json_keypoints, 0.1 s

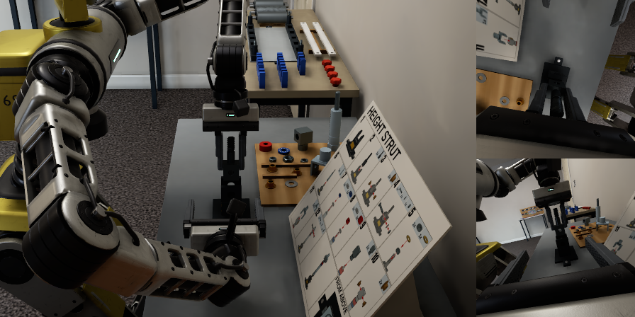R 308 -149 106, 1 100 0, 100 -1 0, 110. L 323 -1 117, 0 -19 -98, -100 1 0, 32. Base. Camera 308 -1038 669, 3 89 -46, 100 -3 0
{"right": {"points": [307.4, -268.8, 105.9, 243.2, -148.4, 106.1, 373.2, -149.2, 106.0]}, "left": {"points": [323.4, 21.3, 234.7, 297.0, -1.0, 116.9, 348.8, -1.4, 116.8]}, "base": [0.0, 0.0, 0.000]}

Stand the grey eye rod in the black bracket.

{"left": {"points": [323.4, 21.4, 228.5, 313.4, -2.3, 110.8, 333.4, -2.4, 110.9]}}
